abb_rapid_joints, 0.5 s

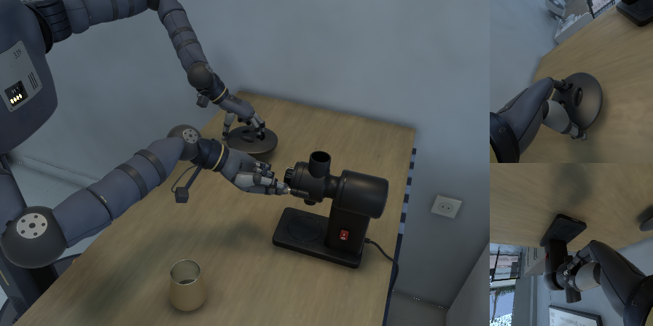R joints 63 24 -74 90 15 -60 -78, 710 -71 166, 98 -19 0, 11 52 -85, 3, tips 13 33 124, 16 58 125, 7 44 65, -10 40 58, -21 40 52. L joints 94 55 -123 108 -146 49 -91, 570 277 48, 8 1 -100, -99 -9 -8, 88, tips 14 8 124, 24 -95 125, 6 -97 126, -10 -42 56, -22 -42 51. Torso joints 730. Base. Camera 730 -697 717, -12 78 -61, 99 17 1
T_ROB_R: MoveAbsJ [63.2,23.8,-73.7,90.4,14.7,-60.2,-78.0], vmax, fine, tool0;
T_ROB_R: g_MoveTo 3.4;
T_ROB_R: Set_thumb [12.7,32.7,124.3];
T_ROB_R: Set_index [16.1,58.2,124.6];
T_ROB_R: Set_middle [6.8,43.9,65.1];
T_ROB_R: Set_ring [-9.6,40.0,57.5];
T_ROB_R: Set_little [-21.4,40.4,51.6];
T_ROB_L: MoveAbsJ [94.2,55.4,-122.8,107.7,-146.4,48.6,-91.4], vmax, fine, tool0;
T_ROB_L: g_MoveTo 88.4;
T_ROB_L: Set_thumb [14.5,7.9,124.2];
T_ROB_L: Set_index [23.7,-94.5,125.5];
T_ROB_L: Set_middle [6.0,-96.5,125.9];
T_ROB_L: Set_ring [-10.2,-42.4,56.1];
T_ROB_L: Set_little [-21.8,-41.8,51.2];
Set_torso [730.4];
Set_base [0.0,0.0,0.0];

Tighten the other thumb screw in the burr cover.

T_ROB_R: MoveAbsJ [75.9,8.8,-91.2,74.5,21.8,-88.8,-108.7], vmax, fine, tool0;
T_ROB_R: g_MoveTo 4.9;
T_ROB_R: Set_thumb [13.2,32.6,124.2];
T_ROB_R: Set_index [16.0,59.8,124.7];
T_ROB_R: Set_middle [6.8,43.8,65.2];
T_ROB_R: Set_ring [-9.6,39.9,57.4];
T_ROB_R: Set_little [-21.1,40.4,51.5];
T_ROB_L: g_MoveTo 73.5;
T_ROB_L: Set_thumb [14.8,-12.1,127.2];
T_ROB_L: Set_index [24.2,-81.6,126.5];
T_ROB_L: Set_middle [3.4,-87.8,126.0];
T_ROB_L: Set_ring [-10.6,-42.0,56.5];
T_ROB_L: Set_little [-21.2,-41.4,51.6];
Set_base [0.1,0.0,0.0];
